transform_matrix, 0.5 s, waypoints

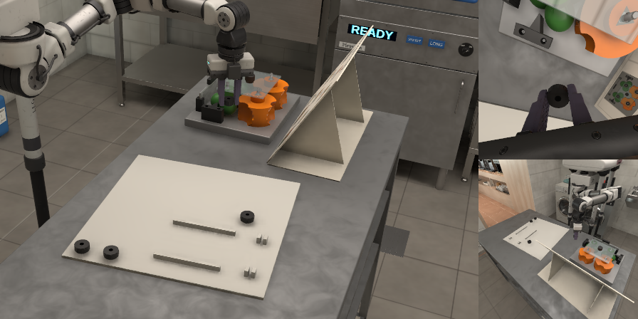R 673 261 1008, 0 -1 -100, 81 58 0, 28. Base. Camera 1216 -1181 1760, -28 81 -52, 93 36 5
matrix: -0.582 0.814 0.001 0.673 0.814 0.582 -0.006 0.261 -0.005 -0.003 -1.000 1.008; gripper: 0.028
base: 0.000 0.000 0.000

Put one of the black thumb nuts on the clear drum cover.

matrix: -0.946 0.325 0.004 0.629 0.325 0.946 -0.001 0.367 -0.004 0.000 -1.000 1.030; gripper: 0.000
